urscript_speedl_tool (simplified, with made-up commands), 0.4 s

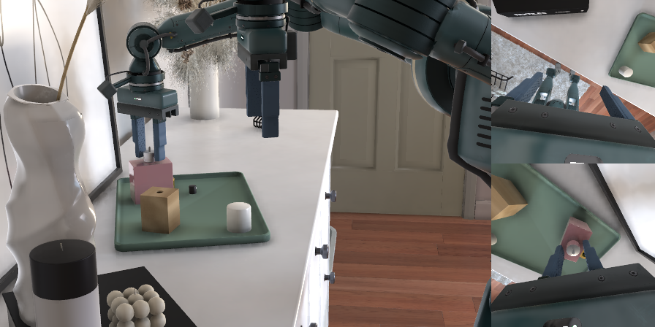R -185 409 1471, 0 100 1, -82 0 58, 37. L 17 249 1061, 0 100 0, -16 0 99, 110. Base. Camera 1467, 0 28 96, 100 2 0

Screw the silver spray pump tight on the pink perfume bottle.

right: speedl(in_tool([-0.001, 0.000, 0.000, -0.01, 0.00, -1.61]), a=5)
right: rq_move(255)
left: speedl(in_tool([0.000, 0.000, 0.000, 0.00, 0.00, 0.00]), a=5)
left: rq_move(0)
set_base([0.000, 0.000, 0.000])
